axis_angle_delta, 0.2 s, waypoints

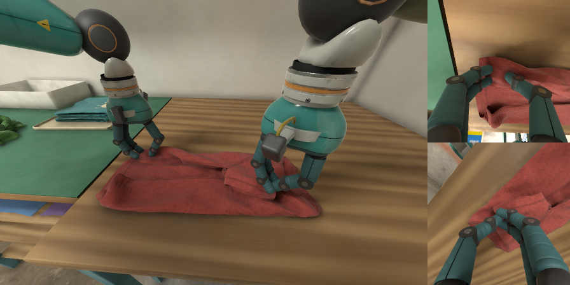R 363 -82 56, 0 0 -100, 58 81 0, 0, tips 0 -2 145, 12 4 146, -12 4 147. L 462 215 22, 0 1 -100, 4 -100 -1, 20, tips 0 19 146, 12 -18 147, -12 -19 147. Base. Head 6 36. Camera 195 9 255, 81 8 -58, 10 -100 0

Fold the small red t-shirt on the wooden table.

right position: 0.0 0.0 0.0; rotation: -0.01 0.22 0.98 0.1; thumb: 0.0 -0.5 -0.3; index: 0.0 0.5 -0.2; middle: 0.0 0.4 -0.2
left position: 0.0 0.0 -0.1; gripper: 2.1; thumb: 0.0 0.0 0.0; index: 0.0 -0.1 0.0; middle: 0.0 -0.1 0.0
